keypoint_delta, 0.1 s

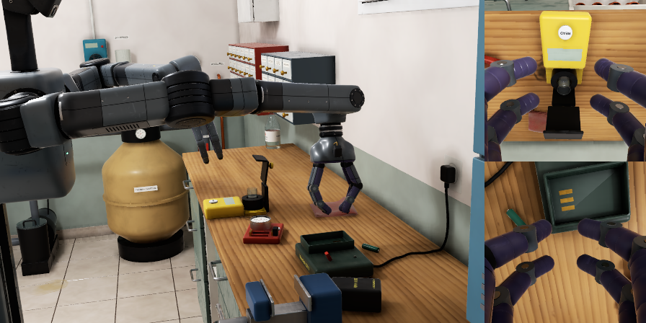R 212 461 1392, 0 97 -24, -100 -1 -5, 26, tips 22 -23 176, 22 23 176, -22 22 176, -22 -23 176. L -116 379 1723, 22 97 4, -15 0 99, 59, tips 22 39 176, 22 -39 176, -22 -39 176, -22 40 176. Camera 578, -1 23 97, 100 5 0

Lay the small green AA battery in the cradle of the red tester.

R534513484515500515529501490t500500500i500500500m500500500r500500500 L500500500499500504500500495t500500500i500500500m500499500r500500501
